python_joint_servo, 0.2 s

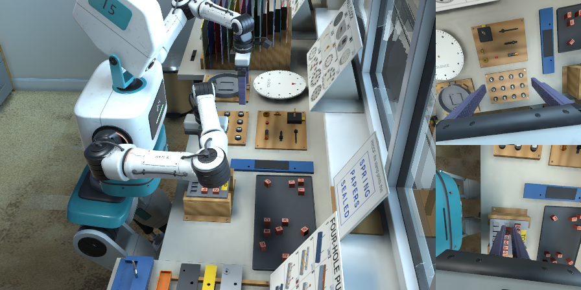R joints 98 15 -83 120 -79 95 19, 293 -10 889, 0 0 -100, 100 -7 0, 17. L joints 140 65 -125 115 113 -93 44, 380 320 947, 0 0 -100, 0 -100 0, 128. Torso joints 252. Base. Camera 518 -1254 1958, -12 77 -62, 99 12 -5
right.servo_j([1.707, 0.267, -1.442, 2.086, -1.379, 1.649, 0.330])
right.gripper.move(0.017)
left.servo_j([2.451, 1.131, -2.181, 2.002, 1.966, -1.621, 0.771])
left.gripper.move(0.128)
torso.move(0.252)
base.move(0.000, 0.000, 0.000)

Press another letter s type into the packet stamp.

right.servo_j([1.686, 0.251, -1.459, 2.100, -1.407, 1.636, 0.286])
right.gripper.move(0.000)
left.servo_j([2.451, 1.132, -2.181, 2.003, 1.966, -1.620, 0.771])
